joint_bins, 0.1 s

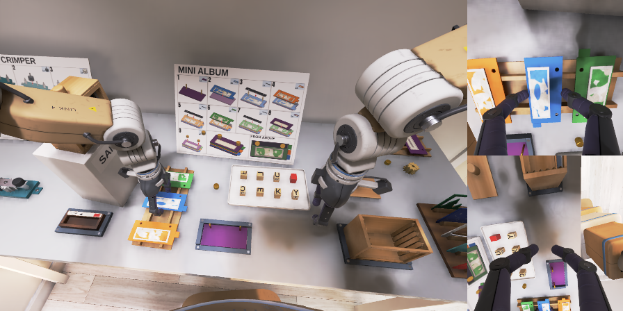R joints 118 23 -125 130 -56 6 29, 295 -202 159, 0 0 -100, -95 31 0, 21, tips 0 -19 146, 0 18 147. L joints 92 13 -127 84 -54 5 -28, 408 186 28, 0 0 -100, 98 -17 0, 52, tips 0 34 146, 0 -34 147. Torso joints 603. Base. Camera 94 -4 608, 63 -3 -77, -5 -100 0

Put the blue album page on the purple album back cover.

128 128 128 128 128 128 128 42 128 128 128 128 128 128 133 130 131 135 124 129 132 75 128 128 128 128 128 128 128 128 128 128
